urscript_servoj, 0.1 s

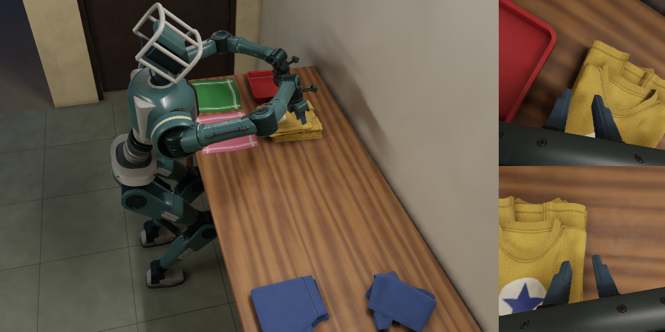R joints 109 17 -107 78 -86 73 47, 586 -62 119, 33 0 -94, 22 -97 7, 30. L joints 93 26 -83 81 -105 88 69, 591 121 116, 33 2 -94, 24 -97 6, 30. Torso joints 254. Base. Camera -85 -1481 1384, 22 67 -71, 96 -26 5
servoj([1.9063, 0.3011, -1.8722, 1.3628, -1.5093, 1.2696, 0.8149]) # right
rq_move(186) # right
servoj([1.6241, 0.4590, -1.4519, 1.4184, -1.8361, 1.5391, 1.1956]) # left
rq_move(186) # left
set_torso([0.254])
set_base([0.000, 0.000, 0.0000])

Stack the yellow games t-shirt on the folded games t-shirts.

servoj([1.8821, 0.2735, -1.8822, 1.2889, -1.5335, 1.2408, 0.9050]) # right
servoj([1.6169, 0.4332, -1.4684, 1.3454, -1.8589, 1.4879, 1.0327]) # left
set_base([0.000, 0.000, -0.0001])
